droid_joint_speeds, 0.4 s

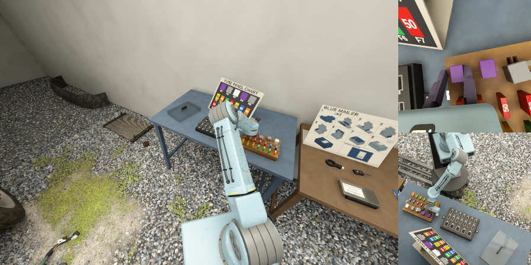R joints -2 63 -46 96 -47 -25 -82, 645 -337 55, 52 -46 -72, -67 -75 0, 32. Torso joints 541. Base. Head -12 43. Camera 21 168 714, 72 -15 -68, -20 -98 0

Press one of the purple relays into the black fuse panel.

[0.00, 0.00, 0.00, 0.00, 0.01, -0.02, -0.01, 1.00, 0.000, 0.000, 0.000, 0.000, 0.00, 0.00]
